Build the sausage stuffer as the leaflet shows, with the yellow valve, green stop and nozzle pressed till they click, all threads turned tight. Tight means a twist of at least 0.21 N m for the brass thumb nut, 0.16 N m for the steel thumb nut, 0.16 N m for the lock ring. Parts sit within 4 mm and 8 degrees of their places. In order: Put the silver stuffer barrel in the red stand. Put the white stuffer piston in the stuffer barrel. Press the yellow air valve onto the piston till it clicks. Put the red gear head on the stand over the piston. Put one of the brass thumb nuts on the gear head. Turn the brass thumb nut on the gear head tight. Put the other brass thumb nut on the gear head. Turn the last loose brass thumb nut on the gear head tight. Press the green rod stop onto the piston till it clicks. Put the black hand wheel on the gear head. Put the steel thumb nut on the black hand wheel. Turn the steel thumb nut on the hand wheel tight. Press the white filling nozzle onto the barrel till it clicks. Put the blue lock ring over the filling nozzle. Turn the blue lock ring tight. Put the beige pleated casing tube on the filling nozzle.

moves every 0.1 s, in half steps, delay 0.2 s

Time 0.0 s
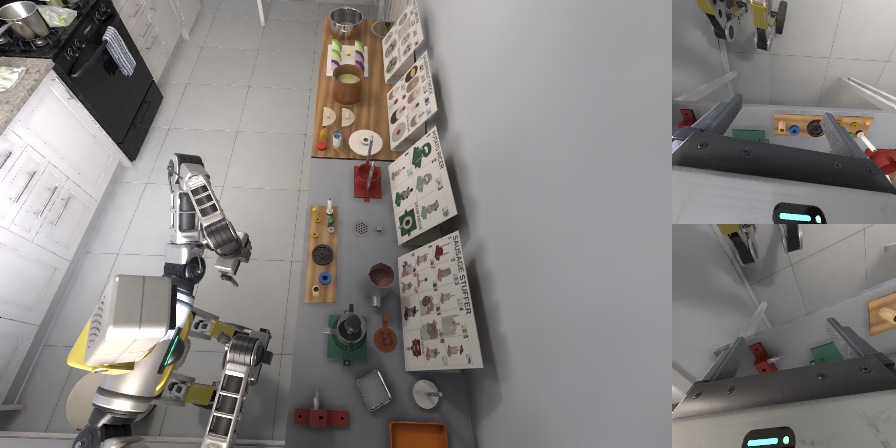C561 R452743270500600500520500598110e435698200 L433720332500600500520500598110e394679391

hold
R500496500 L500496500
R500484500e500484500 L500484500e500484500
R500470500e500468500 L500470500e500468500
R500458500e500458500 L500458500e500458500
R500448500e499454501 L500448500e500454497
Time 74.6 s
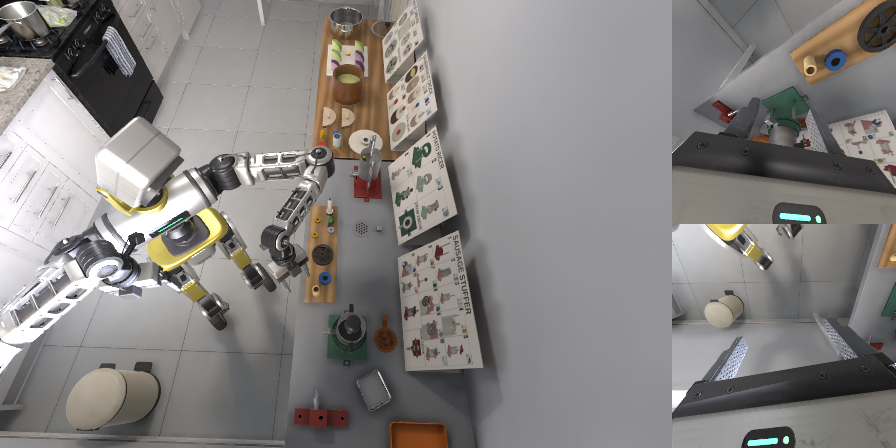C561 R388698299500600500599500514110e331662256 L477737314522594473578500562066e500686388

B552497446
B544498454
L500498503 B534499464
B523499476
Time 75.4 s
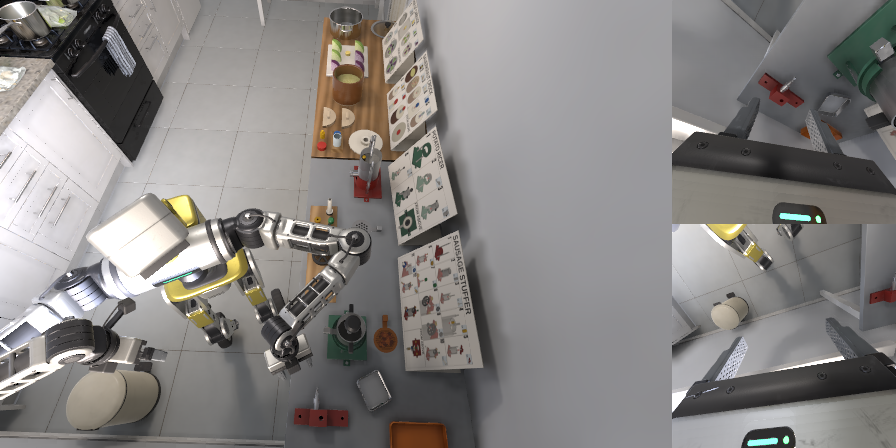C561 R388698268500600500600500490110e324662241 L478738262515594469591500542066e516686335

hold
hold
hold
L527500501502492504500
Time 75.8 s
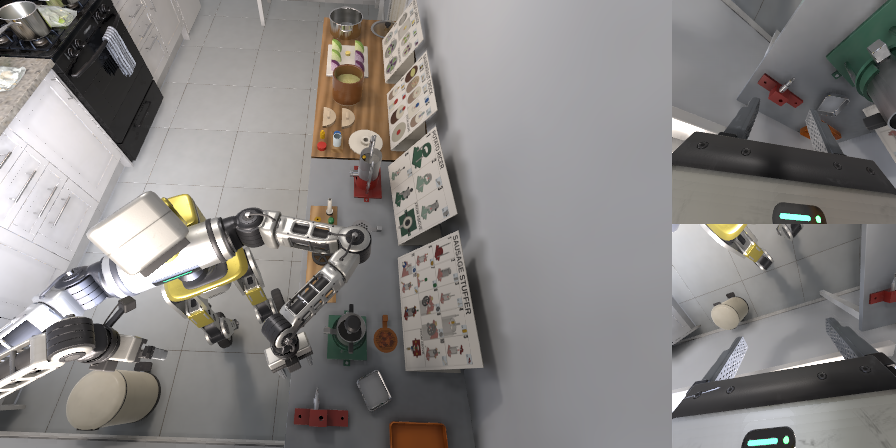C561 R388698269500600500600500490110e324662242 L478737263515594469591500542066e516686336

L559500498502484507500
L586502493505474513500
L596502486506462517500
L592500466508454518500
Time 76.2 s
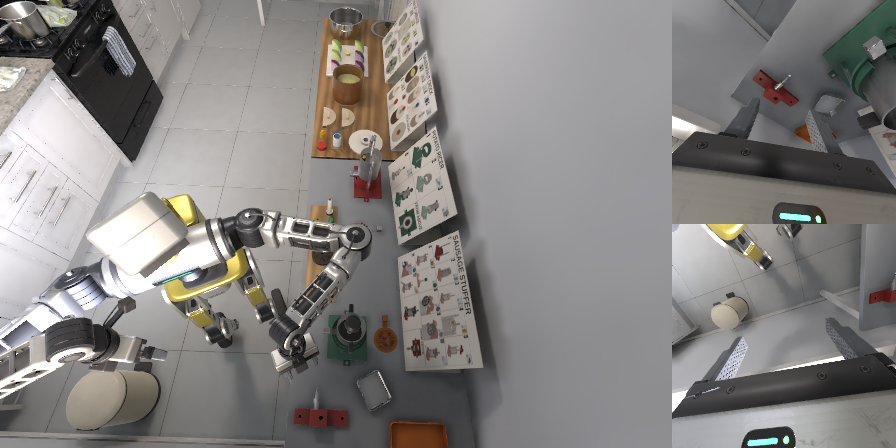C561 R388698269500600500600500490110e324662242 L484737263514594470588502548066e517687339

L582500448509452517500
L562506432510452515500e482492426
L540512425509452514500
L515526429509454511500
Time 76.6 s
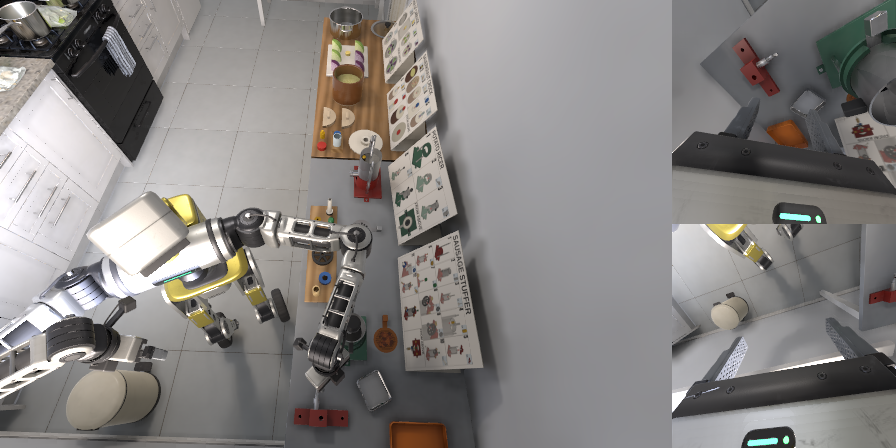C561 R388698269500600500600500490110e324662242 L504738256509598480568509573066e517688337

L492546435510454510500
L469566443510452510500
L450578451510452510500
L445580459510460507500
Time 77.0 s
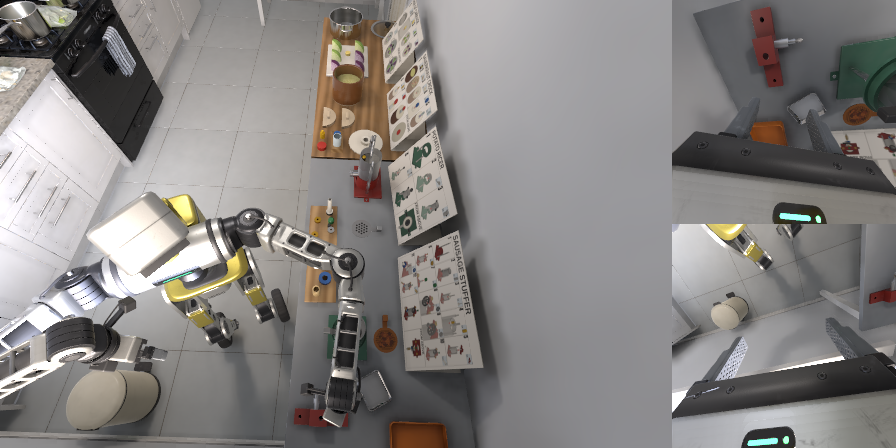C561 R388698269500600500600500490110e324662242 L509744241504599491537507593066e510689318

L452574469507470504500e462532447
L470562483504480501500e474526470
L486546492501490501500e485520483
L497526497
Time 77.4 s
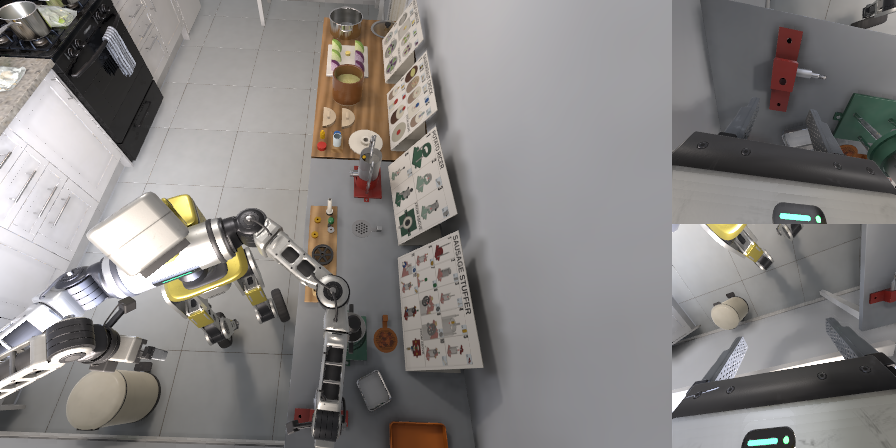C561 R388698269500600500600500490110e324663242 L498760232500600499507501600066e501697304

hold
hold
hold
hold
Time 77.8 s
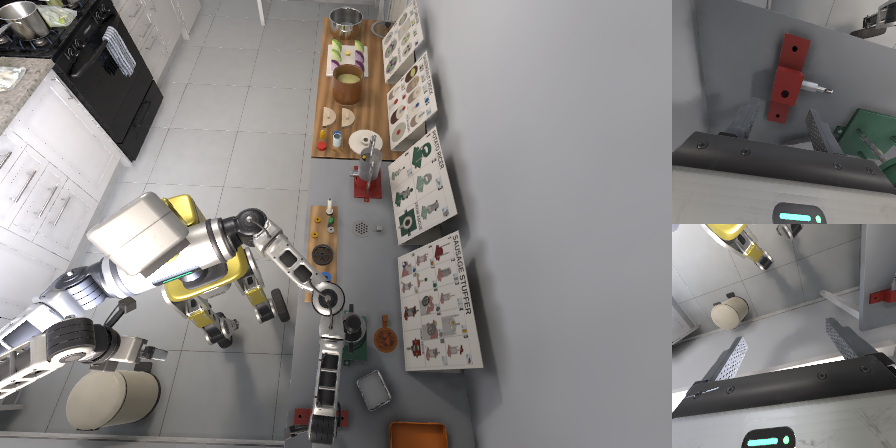C561 R388698269500600500600500490110e324662242 L497767231500600500503500600066e499700302

hold
L499518501
L499536501500502500500
L499546501
L499546501
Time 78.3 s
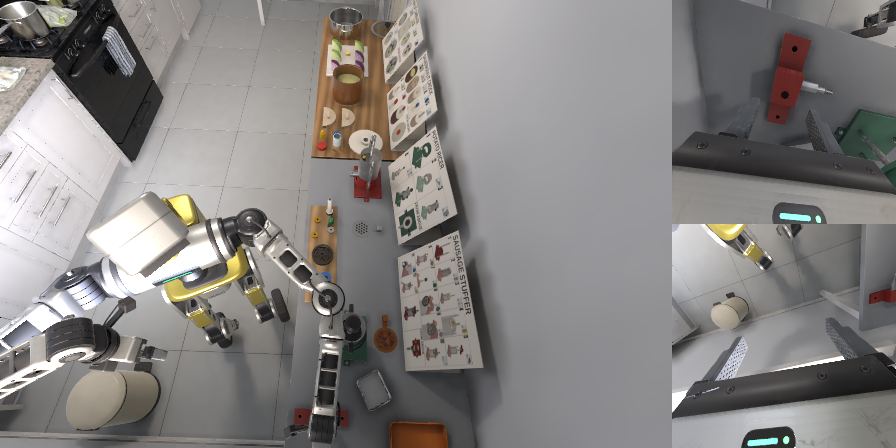C561 R388698269500600500600500490110e324662242 L497769231500600500503500600066e499700302

L500546500
L500546500
L500542500
L500534500
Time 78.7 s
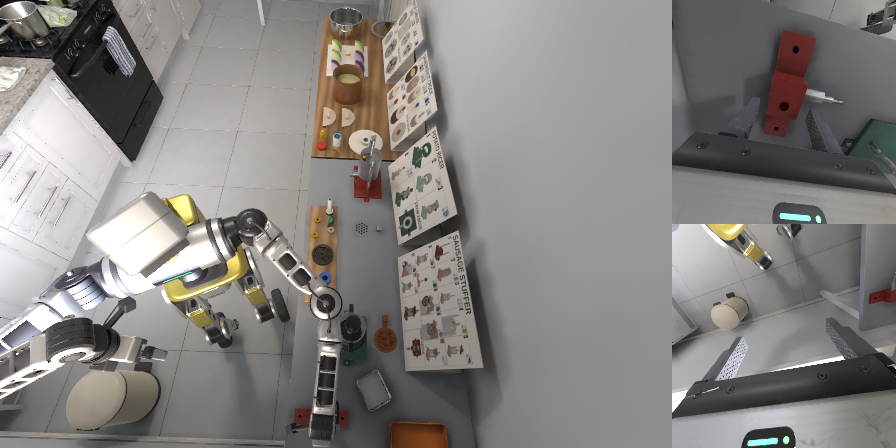C561 R388698269500600500600500490110e324662242 L496781231500600500503500600066e497707301

L500520500
hold
hold
L500500500500500500460
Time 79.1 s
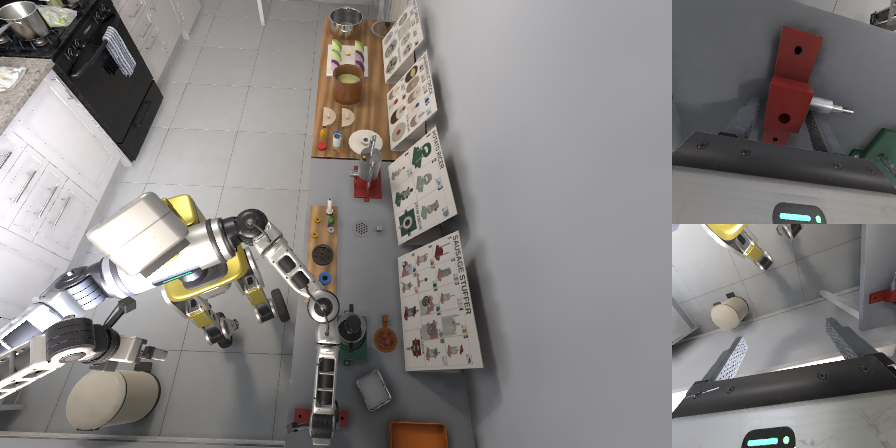C561 R388698269500600500600500490110e324662242 L496785231500600500504500600066e496710300

L500500500500500500460
L500500500500500500460
L500500500500500500490
L500500500500500500490
L500500500500500500490
hold
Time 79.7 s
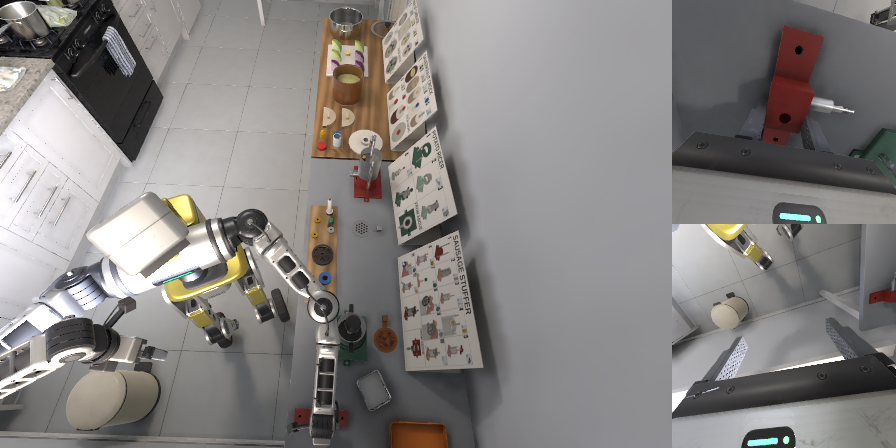C561 R388698269500600500600500490110e324662242 L497785231500600500504500600044e496710300

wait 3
L499474501
L499446504e519466512
L492416514e532448525
L481398532e539444534
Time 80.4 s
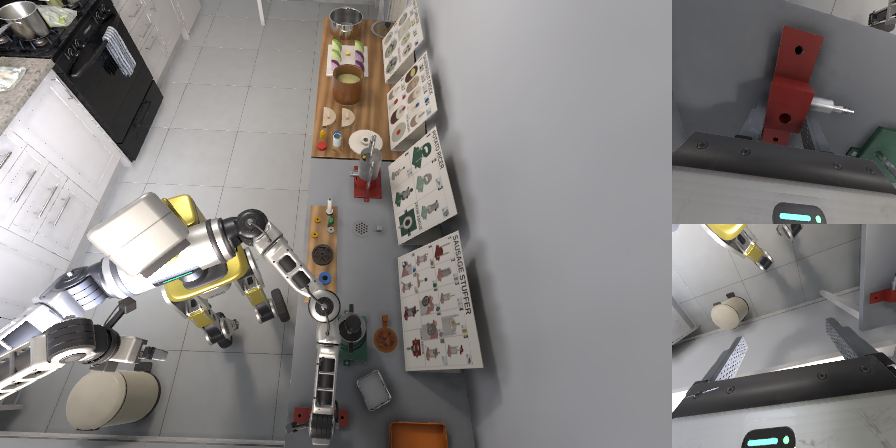C561 R388698269500600500600500490110e324662242 L496781232500600500504500600044e498707302

L472388548e544442550
Re499498501 L464386559e541444553
L461386565e534444554
L461384565
